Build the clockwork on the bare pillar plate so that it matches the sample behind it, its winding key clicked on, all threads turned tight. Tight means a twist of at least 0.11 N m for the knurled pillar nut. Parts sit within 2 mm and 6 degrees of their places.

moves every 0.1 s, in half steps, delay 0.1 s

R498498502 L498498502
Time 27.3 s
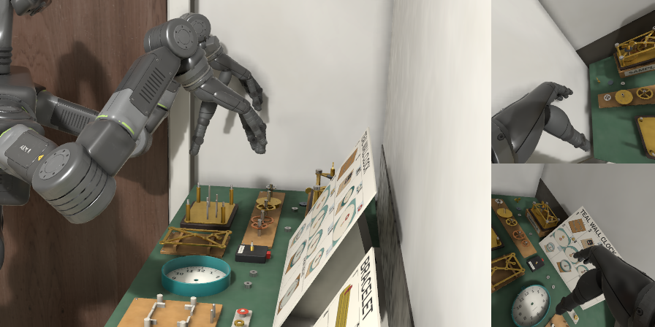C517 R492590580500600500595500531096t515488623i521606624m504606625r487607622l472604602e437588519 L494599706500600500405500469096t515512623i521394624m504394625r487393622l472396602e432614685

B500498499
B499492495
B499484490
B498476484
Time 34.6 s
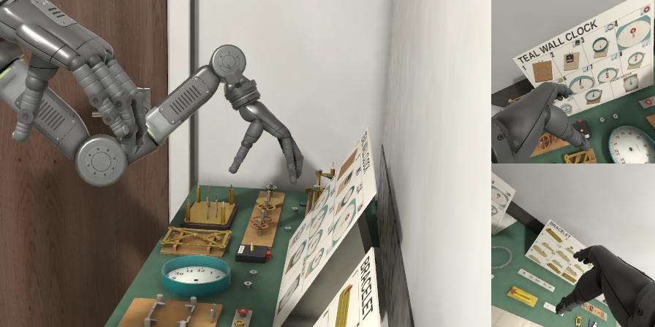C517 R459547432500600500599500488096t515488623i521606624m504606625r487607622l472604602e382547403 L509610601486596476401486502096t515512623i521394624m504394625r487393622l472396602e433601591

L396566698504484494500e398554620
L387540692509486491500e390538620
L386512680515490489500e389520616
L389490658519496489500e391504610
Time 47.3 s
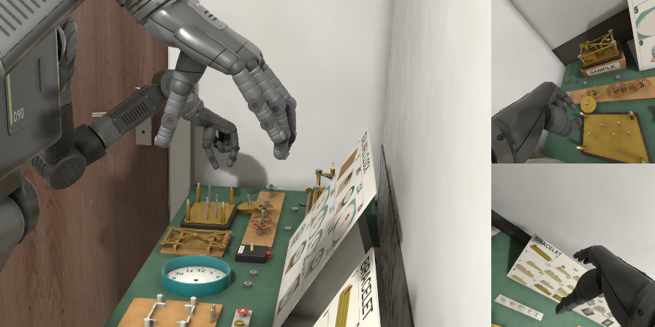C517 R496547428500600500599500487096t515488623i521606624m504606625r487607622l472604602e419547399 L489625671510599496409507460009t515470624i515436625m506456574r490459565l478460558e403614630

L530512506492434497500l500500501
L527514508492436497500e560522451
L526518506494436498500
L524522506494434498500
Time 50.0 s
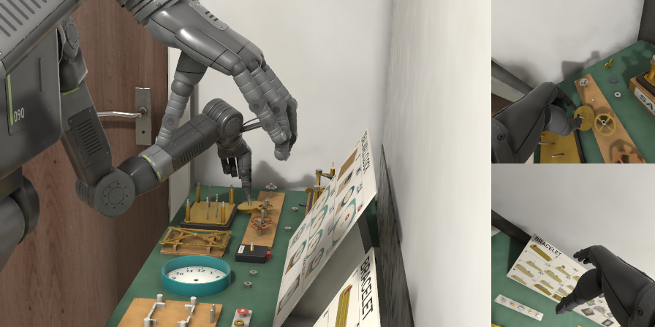C517 R496547428500600500599500487096t515488623i521606624m504606625r487607622l472604602e419547399 L504642673519598498493500400008t515469624i515436625m506456574r490460566l478460560e431621606

L498524502
L498518502
hold
hold
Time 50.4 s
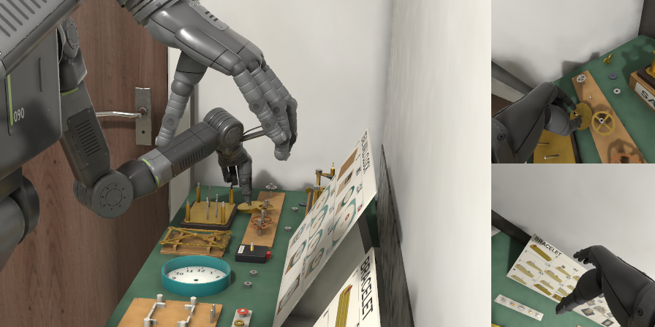C517 R496547428500600500599500487096t515488623i521606624m504606625r487607622l472604602e419547399 L503645673519598498493500400008t515469624i515436625m506456574r490460566l478460560e430621606

hold
Lt500496500i501504500
hold
Lt500496500
Lt500496500i500504500
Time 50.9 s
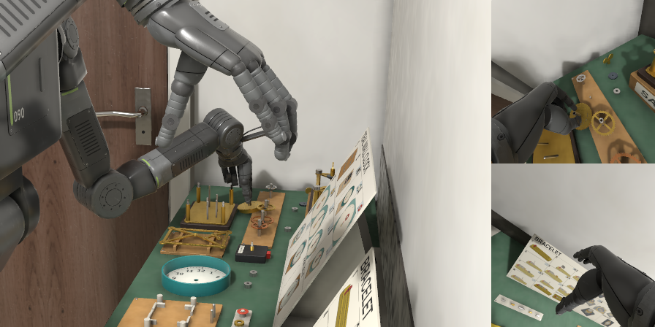C517 R496547428500600500599500487096t515488623i521606624m504606625r487607622l472604602e419547399 L503645673519598498493500400002t515466624i516440625m506457574r490460566l478460560e430621606

Lt500496500
Lt500496500i500503500
Lt499501500i500504500
Lt500499500i500502500
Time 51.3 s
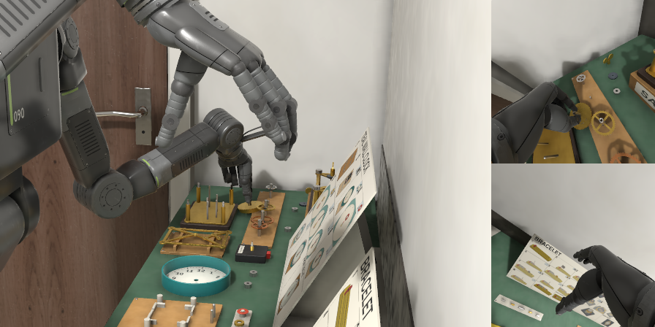C517 R496547428500600500599500487096t515488623i521606624m504606625r487607622l472604602e419547399 L503645673519598498493500400000t515463625i516442626m506457574r490460566l478460560e430621606

Lt500495498i501504498r500500499l501500499
Lt501489497i501507497m500500497r500500497l501500498
Lt501488496i501508497l501500497
L500494502t501490497m500500497r500500497
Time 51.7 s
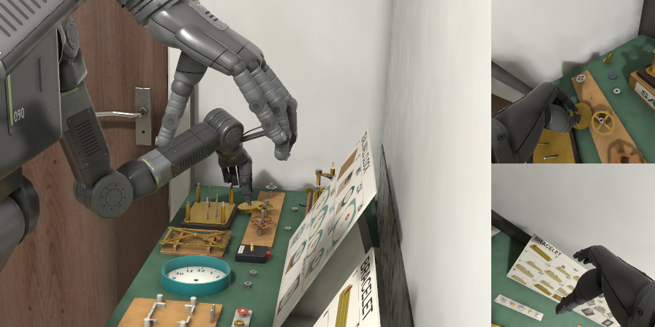C517 R496547428500600500599500487096t515488623i521606624m504606625r487607622l472604602e419547399 L503645673519598498493500400000t515462624i516443625m506456572r490460564l479460558e430621606

Li502509497m500500497r500500497l500500498
L498494502m500500497r500500497l500500498
Lt501493498i501508498m500500497r500500497l500500498
Lt500496499i500504499m500500497r500500497l500499498
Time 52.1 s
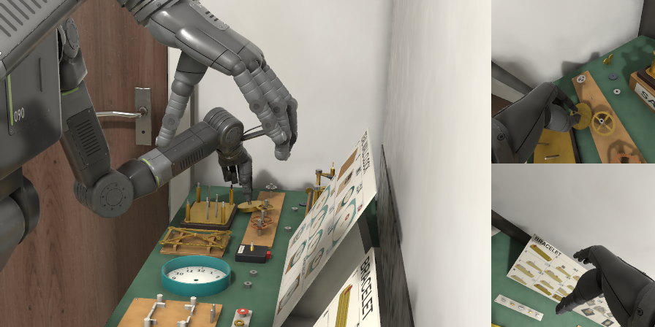C517 R496547428500600500599500487096t515488623i521606624m504606625r487607622l472604602e419547399 L503645674519598499493500400000t515462624i517444625m506456569r490460561l479460555e430621606

L500494500t501497499i500503499m500500497r500499498l500499498
L500486500m500500499l500499499
L500476500r499498500
L500466502t500496499m500500501r499499501l500500501
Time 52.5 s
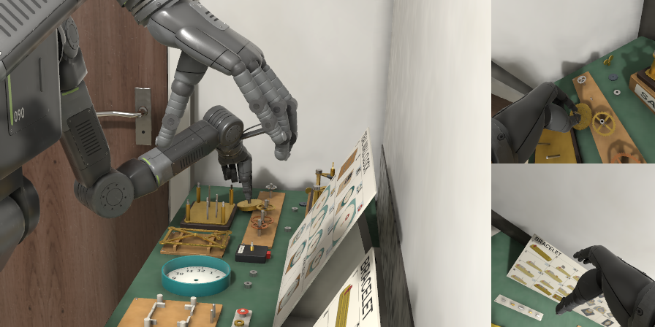C517 R496547428500600500599500487096t515488623i521606624m504606625r487607622l472604602e419547399 L503643674519598498493500400000t516462624i516443625m507456566r491459559l479459553e431621606

L500462502i500504499
L500468500t500495498i501505498e505496512
L498480500t501494498i501506498m500500499r500499499l501500499
Lt501493498i501507498m500499498r500499498
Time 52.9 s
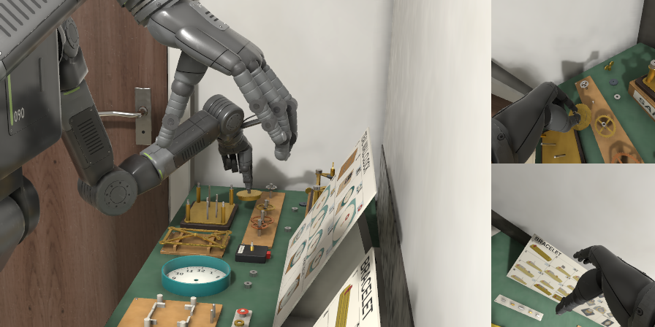C517 R496547428500600500599500487096t515488623i521606624m504606625r487607622l472604602e419547399 L503637673519598499493500400000t515462624i516443625m507456567r490459560l478459554e432620608

Lt501492497i501508497m500500497l500499498
Lt501491497i501509497m500500497r500499498l500499498
L500498500m500500498r500499498
hold
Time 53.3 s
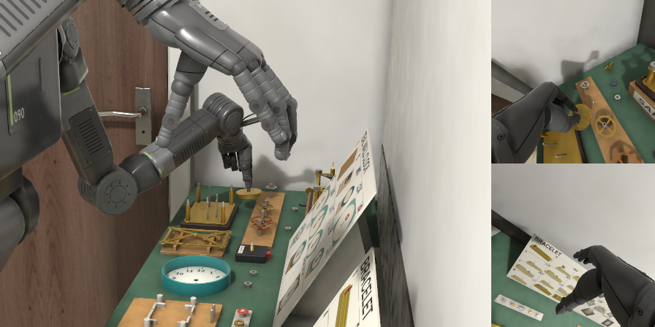C517 R496547428500600500599500487096t515488623i521606624m504606625r487607622l472604602e419547399 L503637674519598498493500400000t516462624i516444625m507456564r490457557l478458552e432620608

Lt501491497m500499499l500500499
hold
hold
L500492498
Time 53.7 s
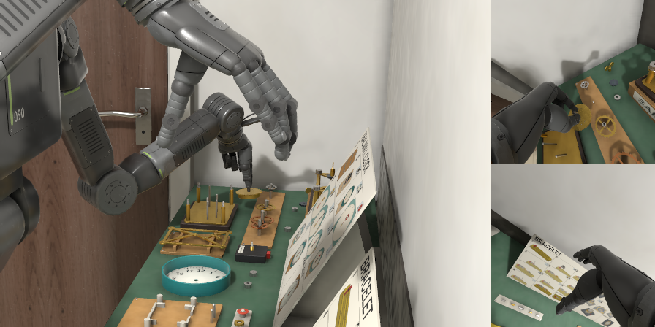C517 R496547428500600500599500487096t515488623i521606624m504606625r487607622l472604602e419547399 L503637674519598498493500400000t516462624i516444625m507455563r490457556l478458551e432620608

L498484496
L499474486
L498470476502500500500
L497470460
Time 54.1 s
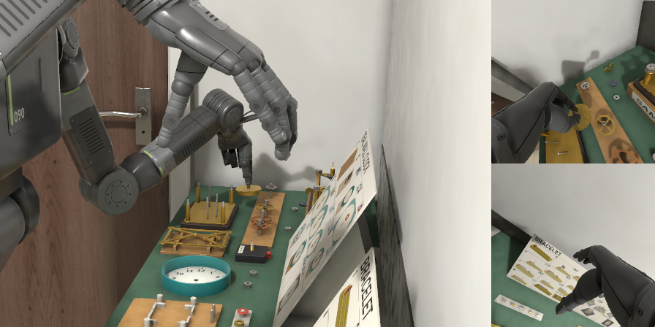C517 R496547428500600500599500487096t515488623i521606624m504606625r487607622l472604602e419547399 L503633671519598499493500400000t516462624i516444625m507455563r490457556l478458551e433620607

L494474445502502502500e487506491
L491476433e476508496
L488478425502502504500e477508488
L479478414502502504500e478512468
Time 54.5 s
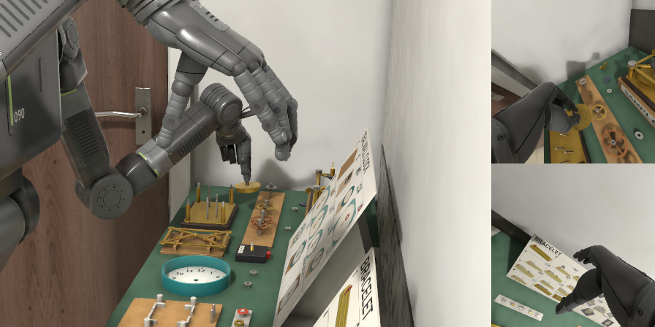C517 R496547428500600500599500487096t515488623i521606624m504606625r487607622l472604602e419547399 L502629661518598500492502400000t516462624i516444625m507455563r490457556l478458551e431621606

L466480419502502504500e475512462
L447486466502502504500e461512485
L432490523502502504500
L428496571502502504500
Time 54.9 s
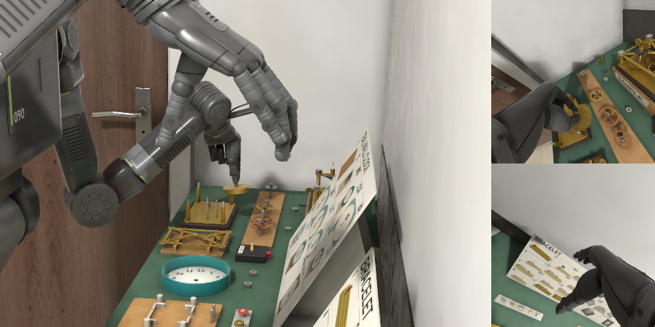C517 R496547427500600500599500487096t515488623i521606624m504606625r487607622l472604602e419547399 L492625651515599502490503401000t516462624i516444625m507455563r490457556l478458551e422624601

L437498587502502504500
L452502580
L465502565502500502500
L479504542502500502500
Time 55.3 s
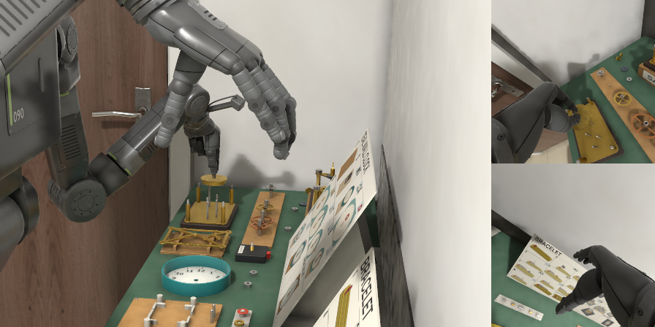C517 R496547428500600500599500488096t515488623i521606624m504606625r487607622l472604602e419547399 L483626664513599502489504401000t516462624i516444625m507455563r490457556l478458551e417623607

L488504523
L495504510
hold
hold
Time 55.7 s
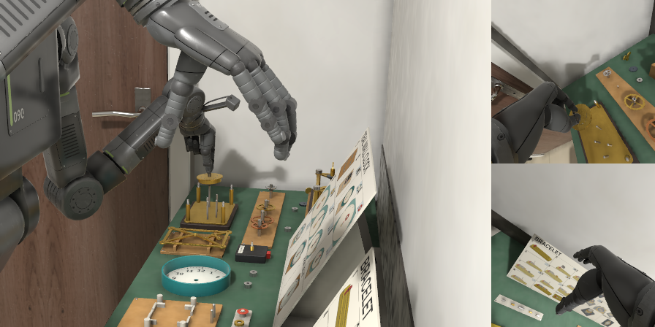C517 R496547428500600500599500487096t515488623i521606624m504606625r487607622l472604602e419547399 L480627669512599503489505401000t516462624i516444625m507455563r490457556l478458551e415623609

hold
hold
hold
L502504498504500500500
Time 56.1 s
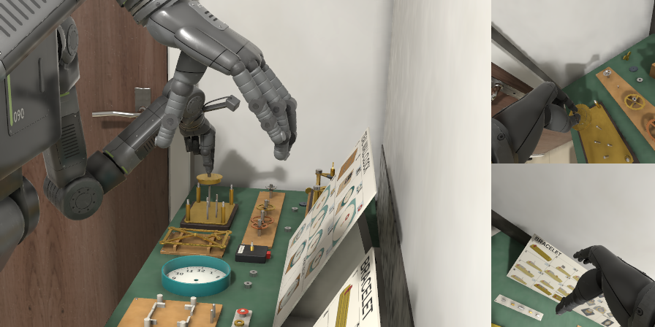C517 R496547428500600500599500487096t515488623i521606624m504606625r487607622l472604602e419547399 L480627669512599503489505401000t516462624i516444625m507455563r490457556l478458551e415623609

L504508496506500502500e488500499
L504516496e482500503
L502520498e477498508
L500530500e471498510
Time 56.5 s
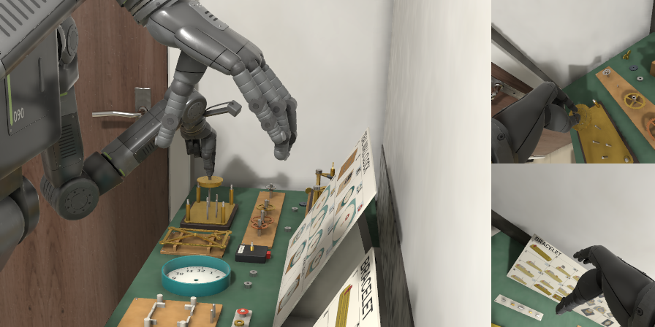C517 R496547428500600500599500487096t515488623i521606624m504606625r487607622l472604602e419547399 L481630668511599506489507401000t516462624i516444625m507455563r490457556l478458551e412623609

L500534500e473500506
L500536502
L500538500
L500536500e478498502
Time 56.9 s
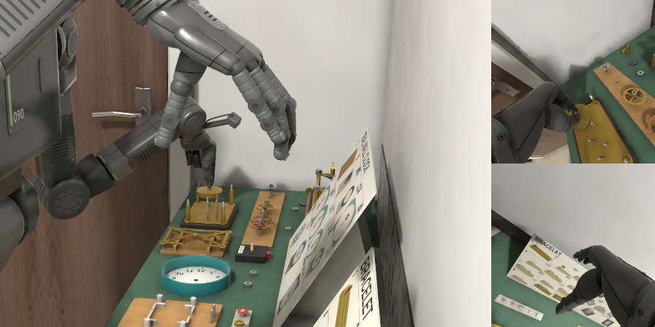C517 R496547428500600500599500487096t515488623i521606624m504606625r487607622l472604602e419547399 L481637668511599506489507401000t516461624i516444625m507455563r490457556l478458551e408623609

L500532500e473494516
L500524500e477494516
L500518500
hold
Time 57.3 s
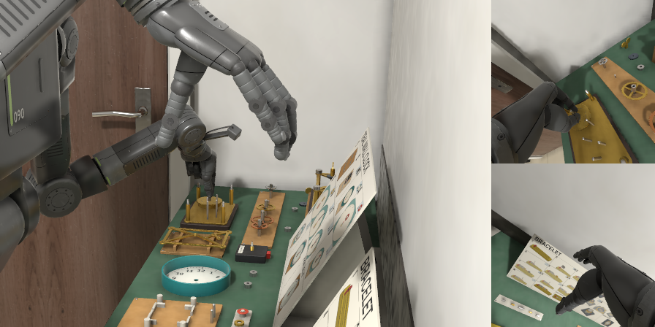C517 R496547428500600500599500487096t515488623i521606624m504606625r487607622l472604602e419547399 L481642668511599506489507401000t516461623i516444625m507455563r490457556l478458551e404622611

hold
Lt500493498i502510496r500500499
hold
hold
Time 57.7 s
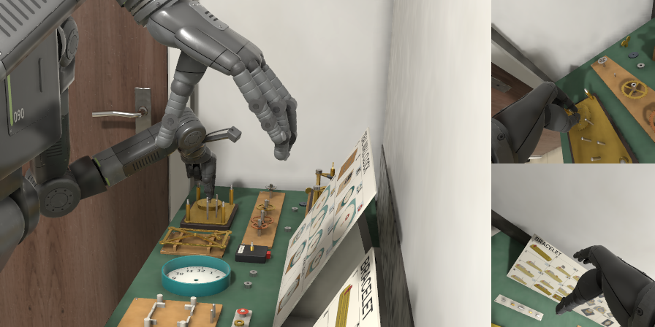C517 R496547428500600500599500487096t515488623i521606624m504606625r487607622l472604602e419547399 L481643668511599506489507401000t516461624i517445625m507455563r490457556l478458551e404622611

Lt500496499i500504499
Lt500499500i499499501r500500501
L500496500t500501500i499498500
L500494500t500502500i500499500
L500484500i500498499
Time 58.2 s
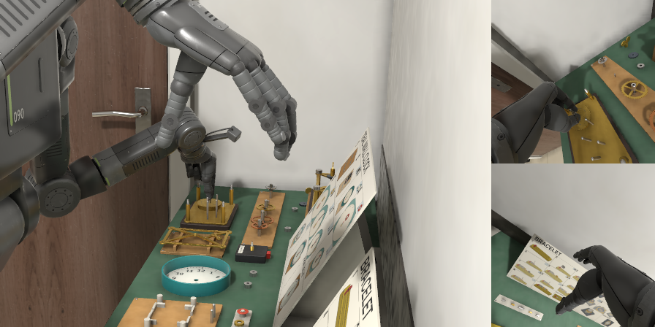C517 R496547428500600500599500487096t515488623i521606624m504606625r487607622l472604602e419547399 L481642668511599506489507401000t515462624i516442626m507455563r490457557l478458551e404622611

L500470500t501503500i500498500
L500450500500502500500t500505500i499495500m500502503r500502502l500501503
L506440498502508500500t500505500m500501503r500502504
L523452486502526502500t499504500m500501507r500501503l501502506
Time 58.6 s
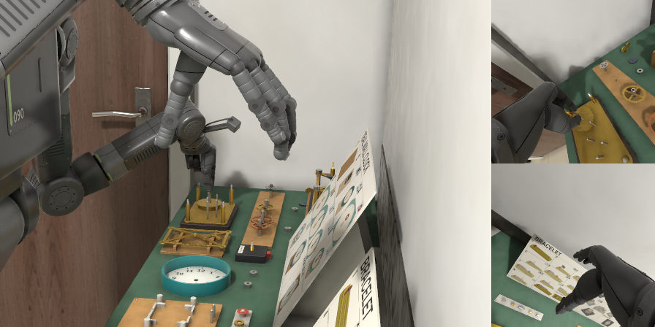C517 R496547428500600500599500487096t515488623i521606624m504606625r487607622l472604602e419547399 L481634668512599506487507401005t516467624i515438625m507456565r490459558l478459553e406622614

L543472469502548504500r500502504l501501503e491486535
L551488462504564504500t500502500r500501505l500500503
L549496464504570504500m499500502l500500502
L547500466502570504500m499500502r500499504
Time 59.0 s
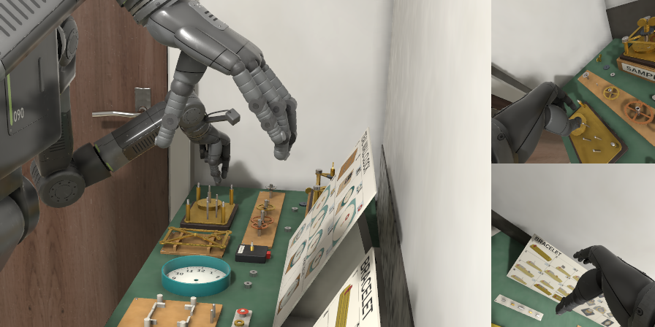C517 R496547428500600500599500488096t515488623i521606624m504606625r487607622l472604602e419547399 L490630662510599504451509413008t515469624i515436626m507456570r490460564l478460557e403618621

L545500467502570502500r500500502
L545500467502570502500m500500502r500500501l501500501
L545500467504572502500m500500502
L545500467504570504500m500500502
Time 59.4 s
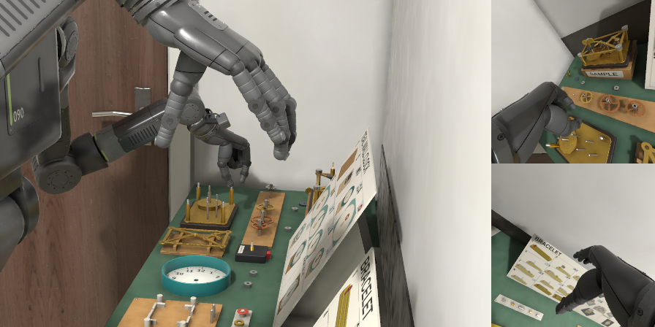C517 R496547428500600500599500487096t515488623i521606624m504606625r487607622l472604602e419547399 L498630655509600501417508445008t515470624i515436626m506457572r490460566l479460558e401613630

L547502468502570502500m500500502l500501501
L549504466502570502500
L547510466502568502500
L541518469502558502500
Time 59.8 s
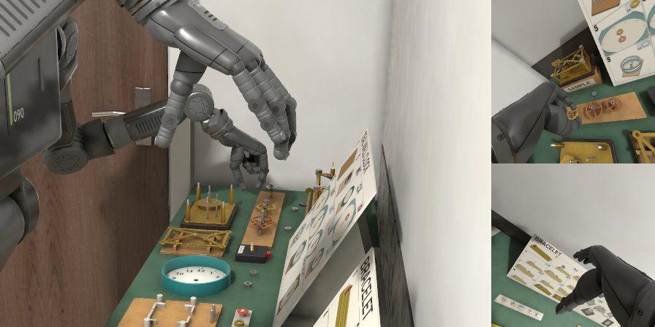C517 R496547428500600500599500487096t515488623i521606624m504606625r487607622l472604602e419547399 L507631648507600500401507489008t515470624i515436626m506457574r490460566l479461559e405606641

L530524478502544502500
L517522487500528502500
L508516495500518500500
hold
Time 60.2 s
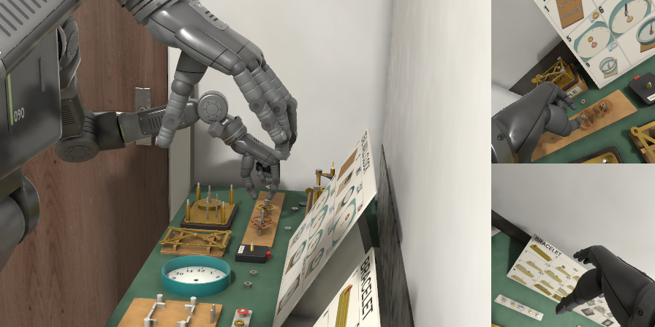C517 R496547428500600500599500487096t515488623i521606624m504606625r487607622l472604602e419547399 L511635645505600499401505511008t515470624i515436626m506457574r490460566l479461559e409603645

L500504500
hold
hold
hold
L500512498
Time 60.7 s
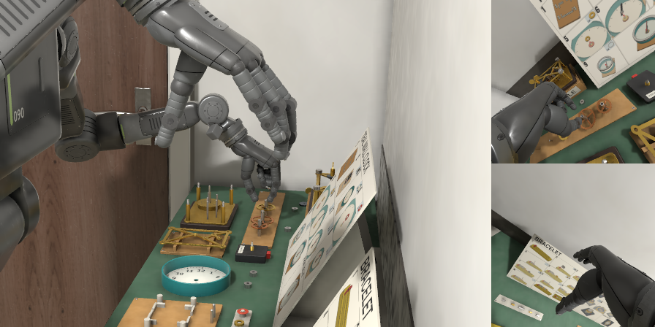C517 R496547428500600500599500487096t515488623i521606624m504606625r487607622l472604602e419547399 L511636645506600499401506513008t515470624i515436626m506457574r490460566l479461559e409603645

L498524498
L498534498
L500534500
L500528500
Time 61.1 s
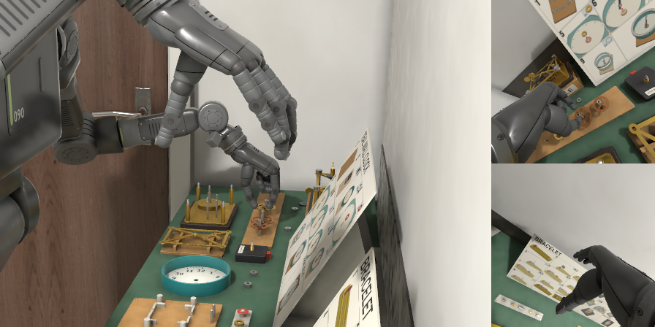C517 R496547428500600500599500487096t515488623i521606624m504606625r487607622l472604602e419547399 L511642645505600499401505513008t515470624i515436626m506457574r490460566l479461559e408604643

L500518500
L500510500
L500504500
hold
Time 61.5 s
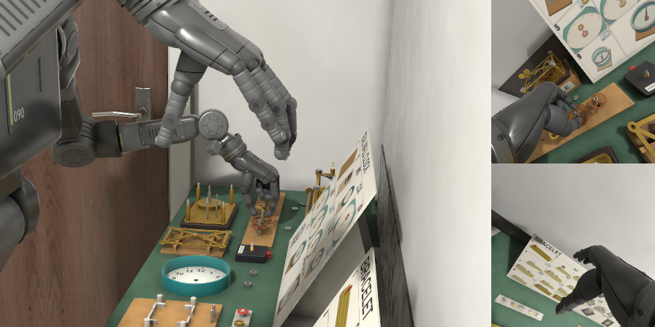C517 R496547428500600500599500487096t515488623i521606624m504606625r487607622l472604602e419547399 L511645645505600499401505513008t515470624i515436626m506457574r490460566l479461559e408605642

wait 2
Lt500499501i501503500
Lt500496500i501506500
Lt500496500
Lt499495500i500506500
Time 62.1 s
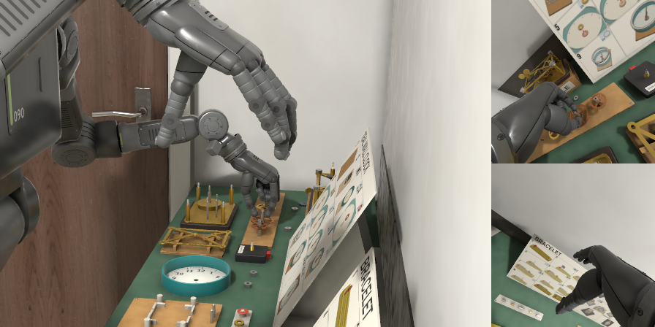C517 R496547428500600500599500487096t515488623i521606624m504606625r487607622l472604602e419547399 L511645645506600499401506513003t515467624i516441626m506457574r490460566l479461559e408605642

Lt499496500i500506500
Lt500496500i501506500
Lt500495500i500501500
Lt501499500i501504499
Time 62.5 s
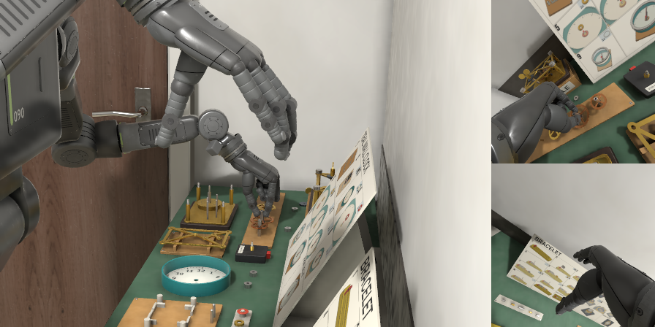C517 R496547428500600500599500487096t515488623i521606624m504606625r487607622l472604602e419547399 L511644645506600499401506513000t515464625i516444627m506457574r490460566l479461559e408605642

Lt501495498i501508497m500500499r500500499l500500499
Lt501491496i502513495m500500497r500500497l501500497
L500498500
L500492500m500500497r500500497
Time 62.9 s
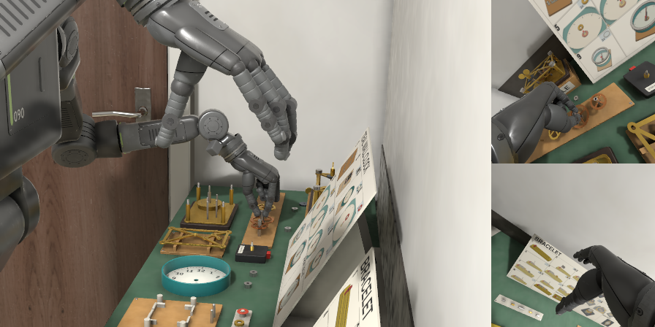C517 R496547428500600500599500487096t515488623i521606624m504606625r487607622l472604602e419547399 L511645645506600499401506513000t515462624i516446626m506457573r490460564l479461558e408605642

L500484502t501491497m500500497r500500497l501499497
L498472502m500500497
L498462504m500500497r500500497
L495454508m500500497r500500497l500500498
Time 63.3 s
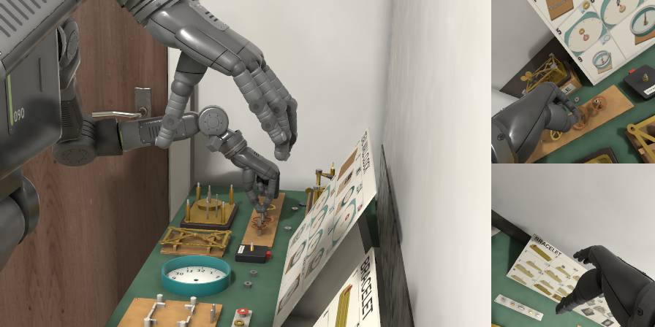C517 R496547428500600500599500487096t515488623i521606624m504606625r487607622l472604602e419547399 L511640644506600499401506513000t516459623i517450624m506456569r491460561l479460554e408604644

L489450509m500500497l500500498
L477448516t499503502i499498502m500500507r499500506l500501506
L464448523t500500501i500500501
L447456534t500498501
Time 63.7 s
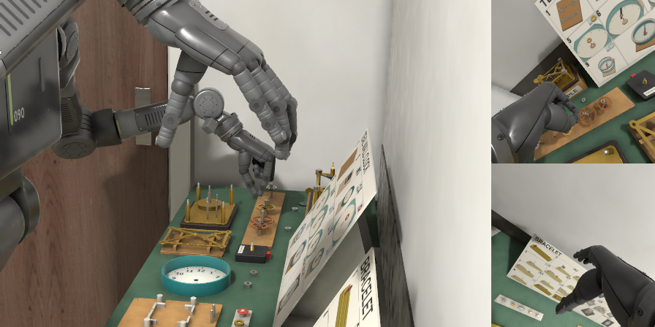C517 R496547428500600500599500488096t515488623i521606624m504606625r487607622l472604602e419547399 L507631648506600499401506513000t515461624i516448626m506457572r490461564l479461558e405601647

L435466541t500495500r500499502
L426478544t501495499i501505499m500500499r500499500l500499500
L449490532m500500497r500499498l500499498
L479496514t501495498r500500497
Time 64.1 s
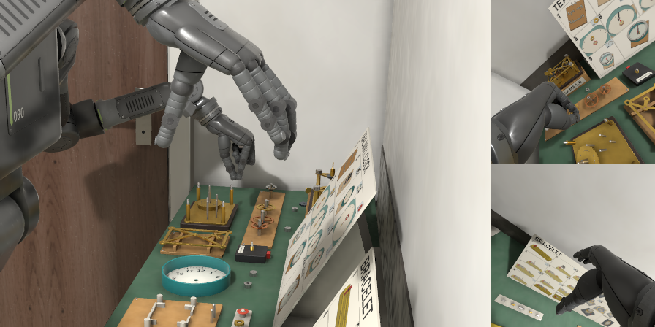C517 R496547428500600500599500488096t515488623i521606624m504606625r487607622l472604602e419547399 L494626655506600499401506513000t515460625i517449625m506456573r490460565l479461559e395598647

Lm500500497r500500497l500500497
Lm500500497r500500497
L504498498
L510490495t500500499i500499500m500500501r500499500l501500500
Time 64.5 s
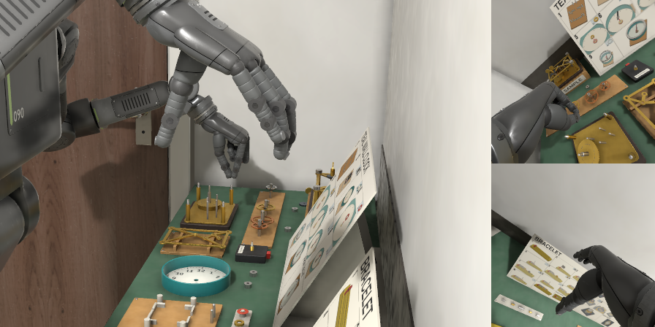C517 R496547428500600500599500487096t515488623i521606624m504606625r487607622l472604602e419547399 L494626655506600499401506513000t515460624i517449625m506456569r490460562l478460556e395598647

L521486486t500507500i499491501m500500504r500500502l500500502
L540490475t500510500i498485501m500500505r500500504l501501503
L555502464i498489500r500501503
L570520457t500505500i499495499r500500502l500500502
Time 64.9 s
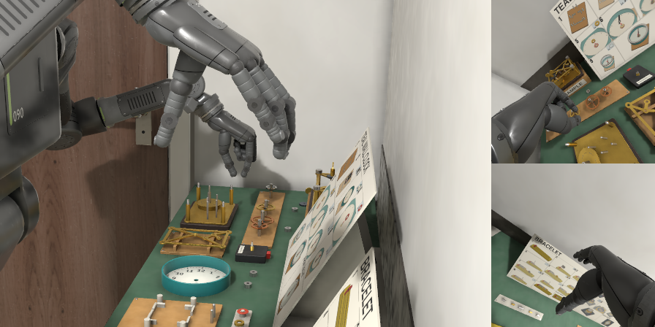C517 R496547428500600500599500487096t515488623i521606624m504606625r487607622l472604602e419547399 L499624652506600499401506513004t515467624i516439626m506457574r490460565l479461558e398598649

L570536457r500500501
L551548470
L527550482
L511538493
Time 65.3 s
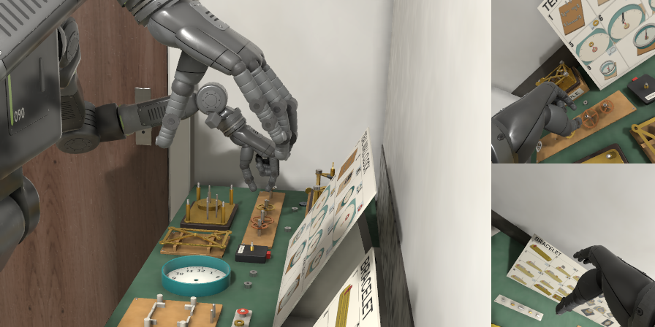C517 R496547428500600500599500487096t515488623i521606624m504606625r487607622l472604602e419547399 L511633645505600499401505513008t515470624i516438625m506456575r490460566l478461560e409600648

L504522498
L500508500
hold
hold
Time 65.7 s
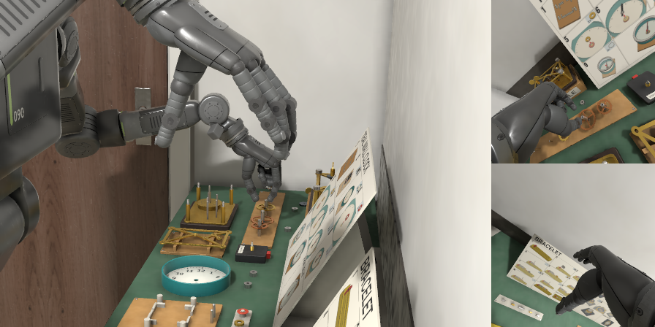C517 R496547428500600500599500487096t515488623i521606624m504606625r487607622l472604602e419547399 L512636645506600499401506513008t515470624i516438625m506456575r490460566l478461560e409601646

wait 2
L498512500
L498526500
L496536500500500502500
L498534500
